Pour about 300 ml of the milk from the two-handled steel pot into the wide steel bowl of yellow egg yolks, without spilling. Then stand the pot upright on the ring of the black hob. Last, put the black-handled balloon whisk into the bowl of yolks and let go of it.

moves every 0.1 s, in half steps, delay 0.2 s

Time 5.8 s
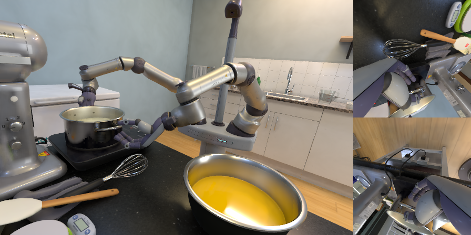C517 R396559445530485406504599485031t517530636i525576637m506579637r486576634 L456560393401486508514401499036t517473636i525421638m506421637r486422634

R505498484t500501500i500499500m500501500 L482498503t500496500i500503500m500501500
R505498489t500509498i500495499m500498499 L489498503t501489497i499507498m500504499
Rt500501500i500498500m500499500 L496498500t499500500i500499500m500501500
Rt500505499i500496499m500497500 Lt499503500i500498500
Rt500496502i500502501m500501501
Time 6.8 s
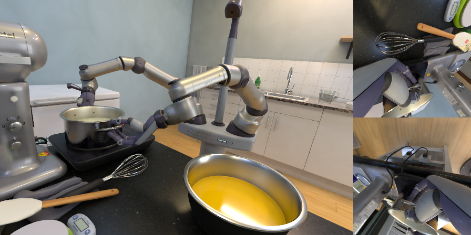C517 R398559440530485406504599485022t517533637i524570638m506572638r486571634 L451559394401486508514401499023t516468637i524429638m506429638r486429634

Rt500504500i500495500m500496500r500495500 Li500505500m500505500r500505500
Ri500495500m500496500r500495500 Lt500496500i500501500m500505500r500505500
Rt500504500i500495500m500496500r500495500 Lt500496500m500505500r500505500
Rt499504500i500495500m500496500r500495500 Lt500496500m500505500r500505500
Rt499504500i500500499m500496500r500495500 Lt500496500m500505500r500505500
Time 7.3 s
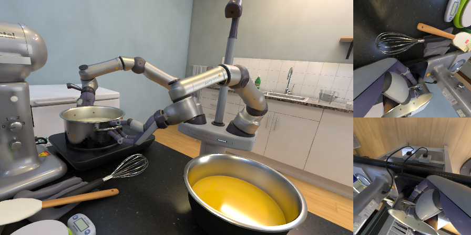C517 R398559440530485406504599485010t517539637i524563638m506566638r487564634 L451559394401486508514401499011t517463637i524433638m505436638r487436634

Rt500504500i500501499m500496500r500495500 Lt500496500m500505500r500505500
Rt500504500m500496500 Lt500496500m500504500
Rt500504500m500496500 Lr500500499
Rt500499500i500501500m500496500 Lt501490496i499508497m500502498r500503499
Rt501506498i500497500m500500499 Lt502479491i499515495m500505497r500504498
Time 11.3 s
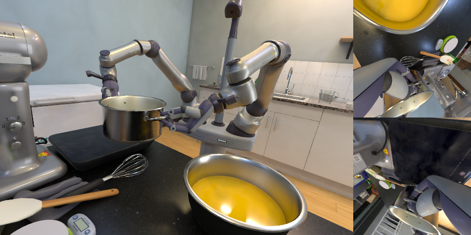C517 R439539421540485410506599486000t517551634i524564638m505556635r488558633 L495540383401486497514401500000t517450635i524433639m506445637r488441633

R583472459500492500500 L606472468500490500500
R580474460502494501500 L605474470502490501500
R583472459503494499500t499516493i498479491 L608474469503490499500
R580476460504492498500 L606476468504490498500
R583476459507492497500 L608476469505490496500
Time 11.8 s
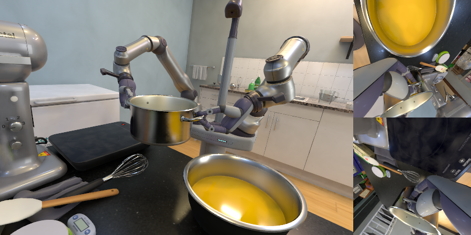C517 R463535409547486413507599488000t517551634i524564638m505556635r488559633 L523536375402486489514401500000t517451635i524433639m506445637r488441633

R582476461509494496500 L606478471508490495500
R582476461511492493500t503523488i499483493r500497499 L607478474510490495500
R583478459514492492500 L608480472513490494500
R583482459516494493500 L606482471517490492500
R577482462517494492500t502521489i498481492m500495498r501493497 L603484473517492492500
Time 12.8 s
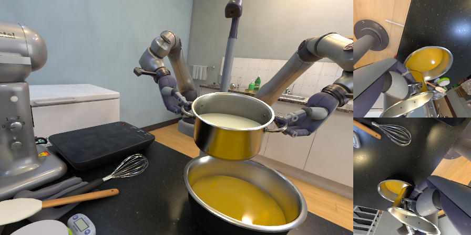C517 R511531387559501419520597516000t518553634i524565638m506556636r487562635 L574532362404505474502403476000t517451635i524434638m505445637r487440633

R524498487507500497500 L547500489507494497500
R515496490504500498500 L536500491504496498500
R506496494 L525498494503498499500
R498492499501500498500 L518494494
R495490501 L514492497
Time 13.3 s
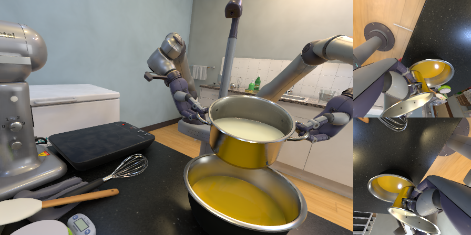C517 R521534382561505421522595524000t518553634i524565638m506556636r487562635 L585535359405510472499405468000t517451635i524434638m505445637r487440634

hold
hold
hold
R490486501503502499500 L509490496501498498500
R490486501505502499500 L508488495504498498500
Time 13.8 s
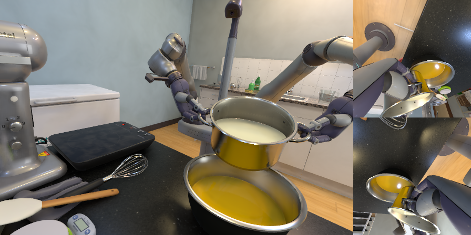C517 R522535382562505422523594524000t518553634i524565638m505556636r487562635 L586535359405510472500405468000t517451635i524434638m505445637r487440634

R491486499505502499500 L509488494505498496500
R489486498507502497500 L509488494505498496500
R489486498 L509490494505498499500
R491486499504500498500 L509490494505498499500
R491486499507500497500 L510490495504498498500
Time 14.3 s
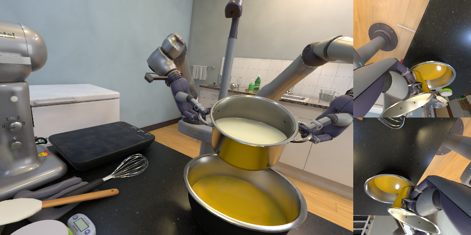C517 R522534381562508422524592529000t518553634i524565638m505556636r487562635 L586535359405514472497407463000t517451635i524434638m505445637r487440634

R491488499507502497500t502521489r501492497 L510488495504498498500
R490486501504502498500 L509488494504498498500
R490486501504502498500 L508488495504500498500t499484493i498524489m500505497r501508496
R488486500505502499500 L507488497504500498500
R488486500505502499500 L508488495504498498500
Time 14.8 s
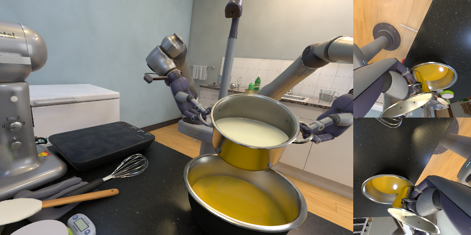C517 R522534381562511423526590534000t518553634i524565638m506556636r487563635 L586535358405517473496409459000t517451635i524434638m505445637r487440634

R490484501504502498500 L509488496504498498500
R489484503504502498500 L509488496504498498500i498524489r501506497
hold
R489486503503500499500 L508488498503498499500
hold
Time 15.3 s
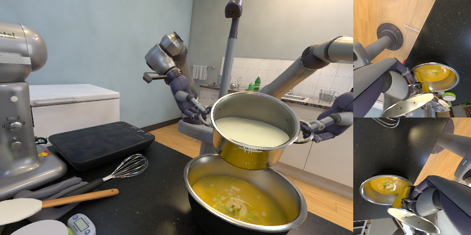C517 R522534380562513423528588538000t518553634i524565638m505556636r487562635 L586535357406520473494411455000t517451635i524434638m506445637r487441633

R489486503501502498500 L509490496501500498500
R489486503501502498500
R489486503503502499500
R489488503 L508488498500498500500
L508488498501498498500
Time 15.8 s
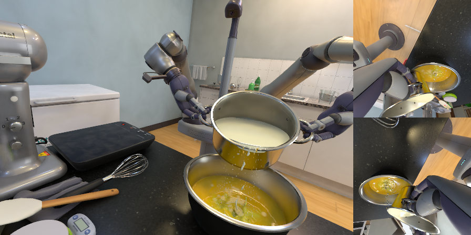C517 R522534380563514423528588539000t518553634i524565638m506556636r487562635 L586535357406521474493412453000t517451635i524434638m506445637r487440633

R489488503501502498500 L509490496
R489486503 L509490496500498500500
hold
R489486503503500499500 L510490499500500500500
L510490499501500498500
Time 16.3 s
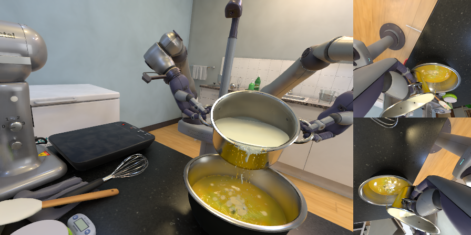C517 R522534380562514423529587540000t518553634i524565638m505556636r487562635 L586535357406522474493413452000t517451635i524434638m506445637r487441633

L509490496
L508488498500498500500
R489486503
R489486503501502498500
L509490496
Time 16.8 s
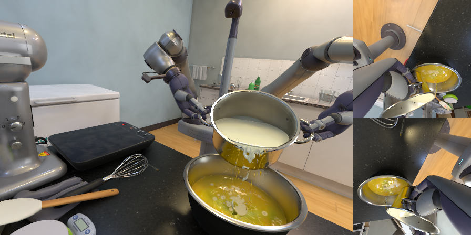C517 R522534380563515424529586541000t518553634i524565638m506556636r487562635 L586534357406522474493413451000t517451635i524435638m506445637r487441633

L509490496501498498500
R491488504502502501500
hold
hold
R489486503501502498500
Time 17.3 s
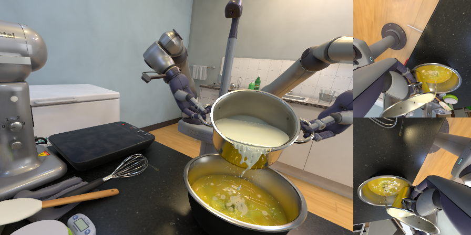C517 R522534379563516424529586542000t518553634i524565638m505556636r487562635 L586534357406523474493414450000t517451635i524435638m506445637r487441633

L508490498500500500500
Ri499482493r501491496
Lt500485493i498525488
hold
hold
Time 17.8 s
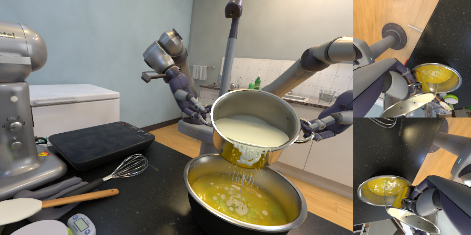C517 R522533379563516424530585542000t518553634i524565638m505556636r487562635 L586534357406523475492414449000t517451635i524435638m506445637r487441633

hold
R491488504503500499500 L510490499501498498500
hold
L509492496
hold
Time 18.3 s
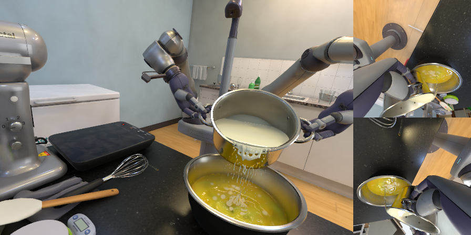C517 R522533379563517424530585543000t518553634i524565638m506556636r487562634 L586534357406524475492415448000t517452635i524435638m505446636r488441633

hold
hold
hold
hold
R490490505498502499500 L510490499497498501500
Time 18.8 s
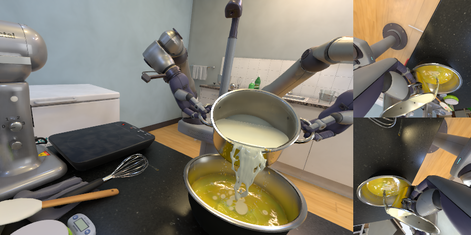C517 R522533379563517424530585543000t518553634i524565638m506556636r487562634 L586534356406524475492415448000t517452635i524435638m505446636r488441633

R490490505495502501500 L511492502493498500500
R491490506491500504500 L511494502489500503500
R490492508491500504500 L511496502489500503500t500484493m500504498
R490492508491502504500 L511494502491498504500
R490492508492502502500 L511494502491498504500
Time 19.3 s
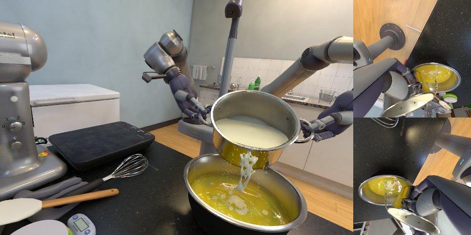C517 R522534380563514423528587539000t518553634i524565638m506556636r487562634 L586535357406521474493412452000t517452635i524435638m506446636r488441633

R491490506493502503500 L512494500489498503500
R490490505493502503500 L512494500492498502500
R491490506493500503500 L512492500492498502500
R490492505495500501500
L510492499495500501500
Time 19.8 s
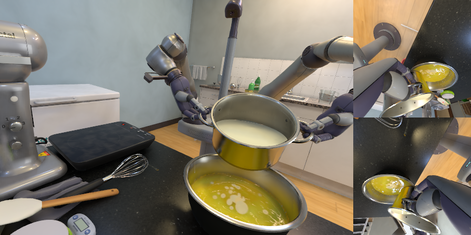C517 R522534381562510422526591533000t518553634i524565638m505556636r487562634 L586535358405516472497409459000t517452635i524435638m505446636r488441633

R489490503497502501500
hold
hold
hold
hold
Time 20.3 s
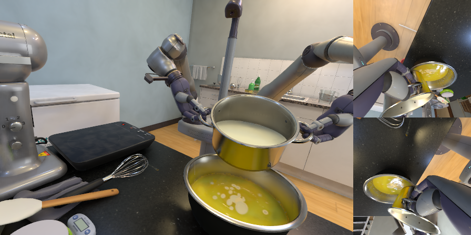C517 R522535381562509422525592531000t518553634i524565638m505556636r487562634 L586535358405515473497408461000t517452635i524435638m505446636r488441633

hold
hold
hold
hold
hold
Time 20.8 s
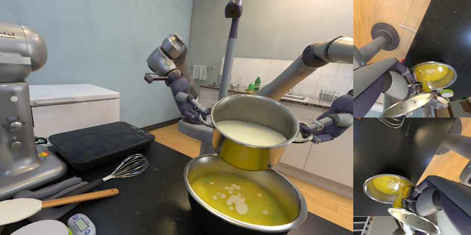C517 R522535381562509422525592531000t518553634i524565638m506556636r487562634 L586535358405515473497408461000t517452635i524435638m505446636r488441633

hold
R489486503504502498500 L509490496501498498500
R489484503507502497500 L509488496505498496500
R487484502508500498500 L508488495507498497500
R487484502507500497500 L507488497507498497500
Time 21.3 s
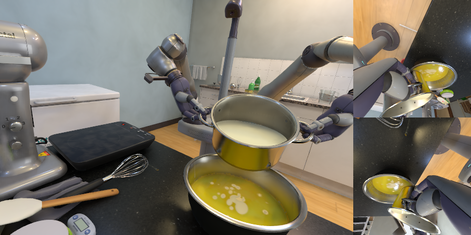C517 R522534381562510422526591532000t518553634i524565638m505556636r487562634 L586535358405516472496409460000t517452635i524435638m505446636r488441633

R488486504507502497500 L507488497507498497500
R488486504507502497500 L508486498504500498500
R489486503507500497500 L509488496504500498500
R489486503505500499500 L509488496504498498500
R488486504504502498500 L508490498503498499500
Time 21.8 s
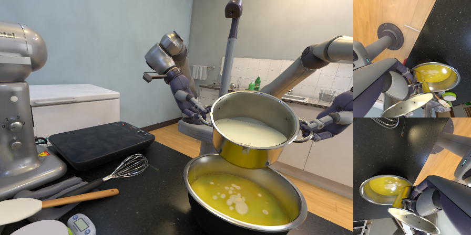C517 R522534380562513423528588538000t518553634i524565638m506556636r487562634 L586534358406520474494411454000t517452635i524435638m505446636r488441633

R489486503504502498500 L508490498503498499500
hold
L509490496501500498500
R489488503503500499500
R489488503 L509490496501498498500
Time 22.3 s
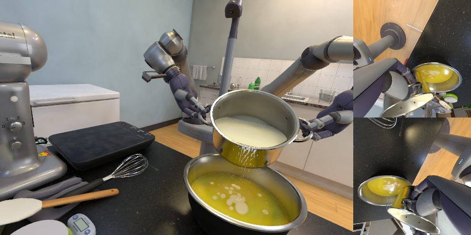C517 R522533380562515423529586541000t518553634i524565638m506556636r487562634 L586534358406522474493413451000t517452635i524435638m506446636r488441633

hold
R489488503501502498500
hold
L509490496501498498500
R490486505503500499500
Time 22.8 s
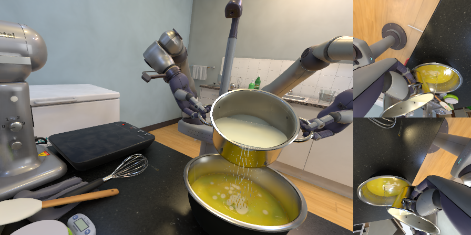C517 R522533380563516424530586542000t518553634i524565638m505556636r487562634 L586534357406523475493414449000t517452635i524435638m505446636r488441633

hold
R489488503 L510490499500500500500
hold
hold
hold
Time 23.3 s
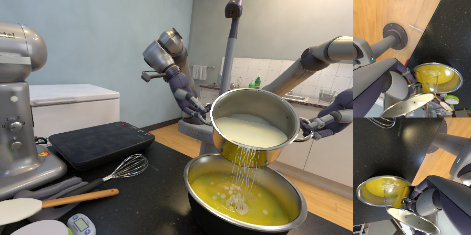C517 R522533380563517424530585543000t518553634i524565638m505556636r487562634 L586534357406524475492415448000t517452635i524435638m506446636r488441633

R488488504501502498500
hold
R490490505497502501500 L510494499496498500500
R491492506493500503500 L512494500493498500500
R490492508491500504500 L511494502491498504500
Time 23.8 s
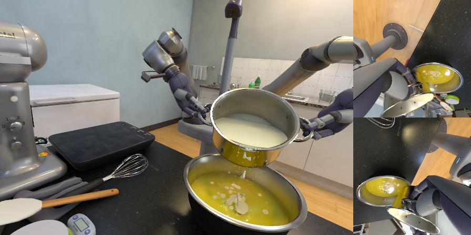C517 R521533380563517424530585543000t518553634i524565638m506556636r487562634 L585534357406524475492415448000t517452635i524435638m506446636r488441633

R490492508491502504500 L511496502488498504500
R490492508491502504500 L511494502489500503500
R491490506492500502500 L512494500492500502500
R491490506493500503500 L512494500492498502500
R491492506493502503500 L512494500492498502500
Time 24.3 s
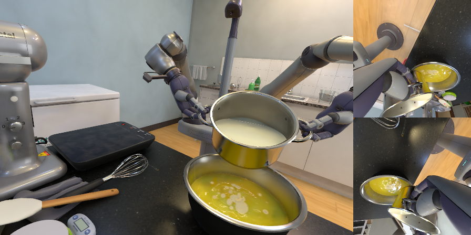C517 R522534381562512423527589536000t518553634i524565638m506556636r487562634 L586535358405519474495411455000t517452635i524435638m505446636r488441633

R490490505493502503500 L510494499492498502500
R490490505495502501500 L510494499492498502500
hold
hold
hold
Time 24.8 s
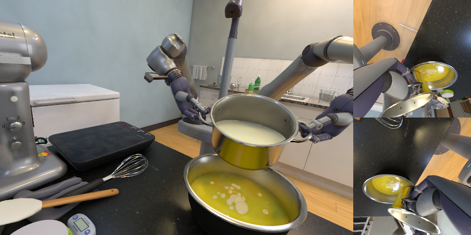C517 R522534381562509422526592531000t518553634i524565638m505556636r487562634 L586535359405515472497408461000t517452635i524435638m506446636r488441633

hold
R489490503
hold
R488488504 L508490498
R486486503 L507488497
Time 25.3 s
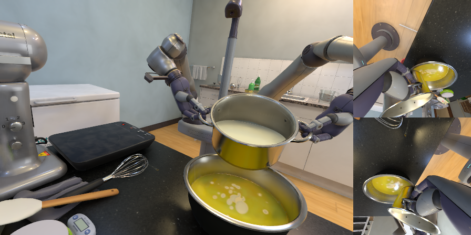C517 R522534381562509422526592531000t518553634i524565638m505556636r487562634 L586535359405515472497408461000t517452635i524435638m505446636r488442632

R481482507497500501500 L501484498497500501500
R475478511496502502500 L493480500495500501500t501484494m500503499r500504498
R462472517495504501500 L480474506492500502500
R450468521492504502500 L467470508491502504500
R434468528487506506500 L449470511485502505500
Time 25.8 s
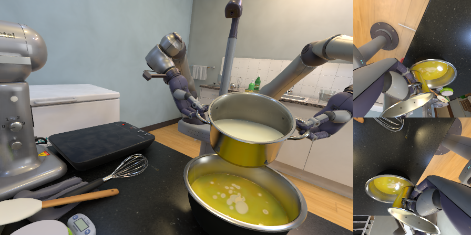C517 R520532382561509422525592529000t518553634i524565638m506556636r487562634 L583533359405514473497407463000t517452635i524435638m506446637r488441633

R424470533481506507500 L438472514481504507500
R413474539479506508500 L427476516479504508500
R405480541478508510500 L417484517475506511500
R402486541478510510500 L414488518475506511500
R404492542478508510500 L415494516477506512500
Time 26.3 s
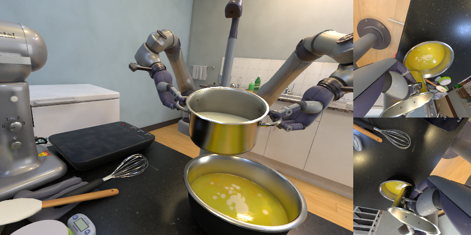C517 R502527390558500418520597514000t518553634i524565638m505556636r487562634 L565528364403504476502403477000t517451635i524435638m506445637r487441633

R403496544479508511500 L412496517478506510500
R403498544482510510500 L412500517480506509500
R402500546483510508500 L410502518483506508500
R405504545487508506500 L412504517486506508500
R405506545490510505500m500496498r501493497 L411504519489506507500t501484493m500504498
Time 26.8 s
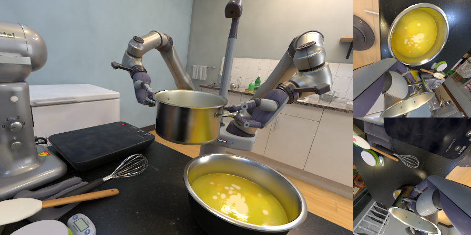C517 R478528401552489415511599494000t518553634i524565638m505556636r487562634 L539529370402491484510401495000t517451635i524435638m505445637r487441632

R404506547492510505500 L409508519491506506500
R405508548495510504500 L410508518493506503500
R409510546496508502500 L412508517495506501500
R406510546497508501500 L411510519496506502500
R409512546500510500500 L411512519498504503500
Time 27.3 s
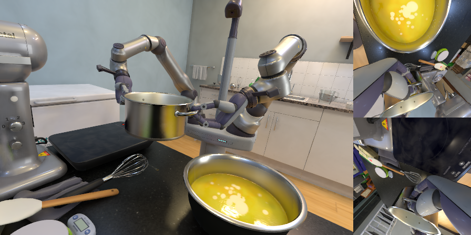C517 R454533412546485413506599486000t518553634i524565638m505556636r487562634 L513533377401486492514401501000t517451635i524435638m505446637r488441632

R409512546499510502500 L411512519499504502500
R408514547499510502500 L410514520497506501500
R411516547500508500500 L412514517497506501500
R411518547500508500500 L410516518499506502500
R412520545499510502500 L414518518498504503500
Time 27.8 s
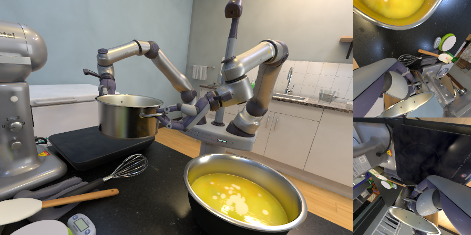C517 R431539423540485410505599485000t518553634i524565638m505556636r487562634 L487539384401486499514401501000t517451635i524435638m505446637r488442632

R417520544499508502500 L418518516498504503500
R421522541499508502500 L421520515499504502500m500504497r500503499
R426522537499508502500 L429520513499504502500
R435522533498506499500 L437518511497504501500
R445522530500506500500 L446518507497502501500
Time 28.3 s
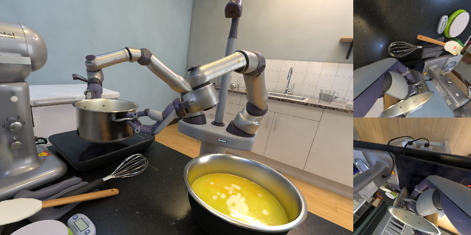C517 R410547433534485407504599485000t518553634i524565638m506556636r487562634 L463548391401485505515401500000t517451635i524435638m505446637r488441632

R457518525499506502500 L462516505
R467518520 L474516501499500502500
R475516515500504500500 L482514499
R484514511 L491512495
R490508508501502498500 L500506493501498503500
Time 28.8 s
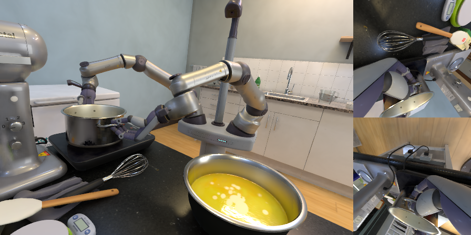C517 R399555439531484406504599484000t518553634i524565638m505556636r487562634 L450556395401486509514401500000t517451635i524435638m506446636r487441633

R491508506 L502506492i498524489m500506497
R493510508i498481493r500496498 L504502493500498500500
R493510508 L504504493
R493510508 Lt500482492m500505497r500501500
R492510509
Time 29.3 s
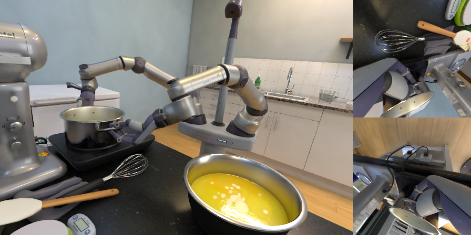C517 R398557439530484406504599485000t518551634i524563638m505555635r488559633 L450558395401486508514401499000t517452635i523437637m506447636r488443632

Ri499484493r500499500
L503502495
Ri499485493m500497498 Li498520491r500501500
Rt501511495i499493497m500498499 Lt500491497i499510496m500502499
Rt500499500i500500501m500501500r500500499 Lt500501500i500499500m500499500r500499500
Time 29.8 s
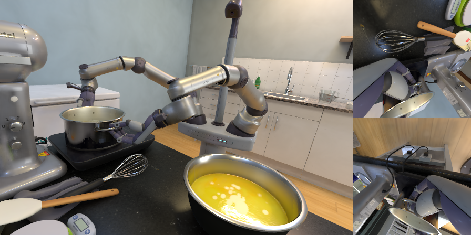C517 R398558438530484406504599485000t518551635i523563638m505555635r487559633 L449559394401486508514401499000t517453635i523438637m505447636r488443632

Ri500501500r500501499 Li500499500
Rt500499500i500502500m500502500r500502500 Lt500501500i500498500m500498500r500498500
Rt500501499i500502499m500503500r500502500 Lt500501500i500498500m500498500r500497500
Rt501501499i500502500m500504500r500503500 Lt500503500i500497500m500496500r500496500
R498502503t500491499i501508499m500513501r499509500 Lt500511500i501490500m500490500r499491500
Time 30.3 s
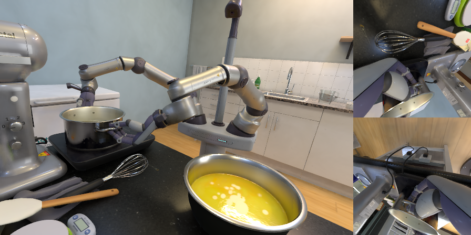C517 R398558439529484406504599485001t517544636i524566638m506557635r487561633 L450559394401486508514401499000t517456636i524435637m506445636r488441632

Rt500482500i501515499m500517502r499509500 L500500500t499520500i502483500m500486501r499485501
Rt500479500i501511500r499510501 Lt499516500i501487500m500487501r499487501
Rt500487501i500504500m500509501r499509501 Lt500509500i500495500m500487501r499490501
Rt500497501i500498501 Li500502500m500491501
Ri500498500m500503500r500505500 Lt500500501i500504501
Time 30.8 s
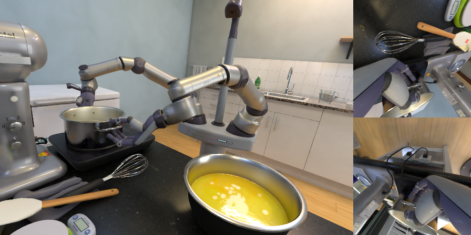C517 R397559440529485406504599485034t517526636i525579638m505574637r486572633 L450559394401486508514401499032t516473636i525419638m505431637r486426633

R500500504t500502500r500502500 L504500500r500498500
R497502510 L510502499t500501500i500501500m500498500r500498500
R495504520t500498500i500502500m500502500r500502500 L523504497t500502500i500498500m500497500r500497500
R490506532t500499500i500501500m500501500r500501500 L534506497t500499500i500500499m500500501r500501500
R488502539504498505500t500497500i500502500m500502500r500502500 L539504498496504500500t500502500i500498500m500498500r500498500
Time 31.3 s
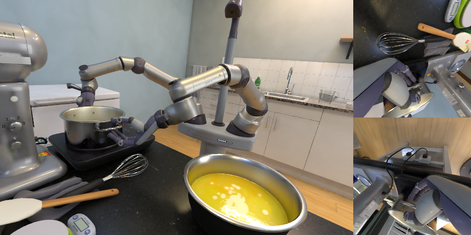C517 R397559441529485406504599485035t517526637i525577638m505577637r486578634 L451559394401486508514401499035t516474637i525423638m505423638r486422634

R486498538507494511500 L534500495491508499500
R490488532507492519500 L527498493485510498500
R491484527508490526500 L521496496478512498500
R494478522508486529500 L518494497475514499500
R495476516510484530500i500501500r500501500 L517494492475516499500
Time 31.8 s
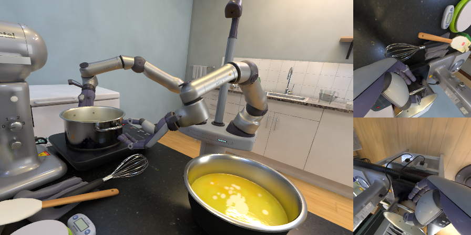C517 R394558451535493407494599490040t517523637i525579638m505580637r486580634 L460559393402487515514401507039t516476637i525421638m506420638r486420634

R499474513510484530500 L517492492472516500500
R501474510509484531500 L519490493472516500500
R503470507509482531500 L519488493472516500500
R506468501507480530500m500501500 L518490490471516498500
R508470498506480529500 L518488490469516500500
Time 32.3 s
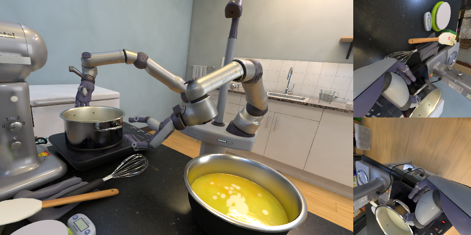C517 R394552456548513413466594496040t517523637i525580638m505580637r486581634 L466558392405494532516406530040t516477637i525421638m506420638r486420634

R512468496507478530500 L521486489469516500500
R516468489506478529500 L519486488471516501500
R518468485504478528500t500499500 L518486490469518500500
R519472484505476526500 L518486490469518500500
R521472480505474526500 L518486490469516500500
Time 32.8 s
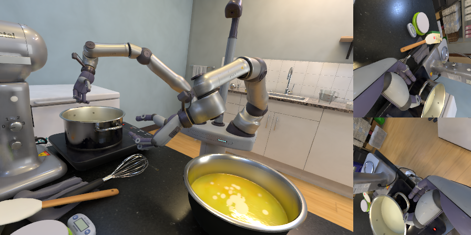C517 R398544455558533425443582492041t517523637i525580638m506581637r486581634 L471555389412505546523418553040t516477637i525421638m506420638r486420634

R523472477504474528500 L518486490469516500500
R527472474502474527500i500501500m500501500r500501500 L519484488469516500500
R529476471503474525500 L517484487471516498500
R530476469503474525500 L519484488469516500500
R531480468502474524500 L518484490469516500500
